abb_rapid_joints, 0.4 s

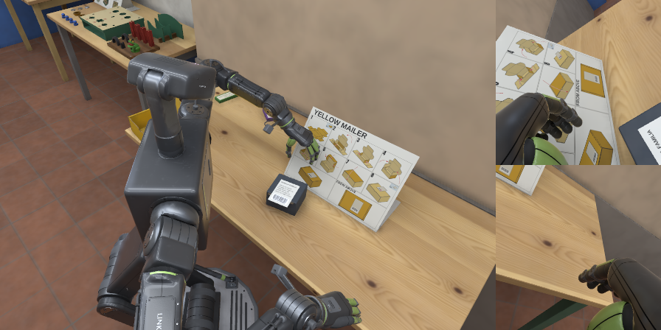R joints -33 92 26 130 72 -45 23, 402 -296 964, 7 3 -100, 90 42 8, 96, tips 15 -12 123, 21 106 124, 4 106 125, -12 107 121, -27 103 103. L joints 77 88 -83 130 70 -46 22, 405 290 958, 8 -3 -100, -89 44 -8, 72, tips 14 -3 125, 21 -90 126, 4 -90 126, -13 -90 122, -27 -88 109. Torso joints 416. Base. Camera 207 -642 1808, 0 72 -69, 100 -1 0
T_ROB_R: MoveAbsJ [-32.7,91.8,26.5,129.9,72.0,-44.8,22.6], vmax, fine, tool0;
T_ROB_R: g_MoveTo 96.0;
T_ROB_R: Set_thumb [14.8,-12.1,123.0];
T_ROB_R: Set_index [21.3,105.6,124.3];
T_ROB_R: Set_middle [4.4,106.1,125.1];
T_ROB_R: Set_ring [-12.1,107.1,121.2];
T_ROB_R: Set_little [-27.4,103.2,102.8];
T_ROB_L: MoveAbsJ [76.6,87.7,-83.0,129.6,70.2,-45.8,22.2], vmax, fine, tool0;
T_ROB_L: g_MoveTo 71.5;
T_ROB_L: Set_thumb [14.4,-3.3,124.5];
T_ROB_L: Set_index [21.3,-89.7,125.7];
T_ROB_L: Set_middle [3.6,-90.0,125.6];
T_ROB_L: Set_ring [-12.6,-90.2,121.8];
T_ROB_L: Set_little [-26.8,-88.2,109.4];
Set_torso [416.3];
Set_base [0.0,0.0,0.0];

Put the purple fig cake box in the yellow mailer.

T_ROB_R: Set_thumb [15.0,-11.8,122.7];
T_ROB_R: Set_index [21.2,105.9,124.4];
T_ROB_R: Set_middle [4.5,106.2,125.0];
T_ROB_R: Set_ring [-12.1,107.1,121.3];
T_ROB_R: Set_little [-27.7,104.8,102.5];
T_ROB_L: MoveAbsJ [74.8,95.5,-83.7,132.9,72.8,-42.0,17.3], vmax, fine, tool0;
T_ROB_L: g_MoveTo 81.4;
T_ROB_L: Set_thumb [15.4,1.6,124.5];
T_ROB_L: Set_index [21.3,-94.7,125.7];
T_ROB_L: Set_middle [3.6,-95.0,125.6];
T_ROB_L: Set_ring [-12.6,-95.2,121.8];
T_ROB_L: Set_little [-28.0,-96.2,106.2];
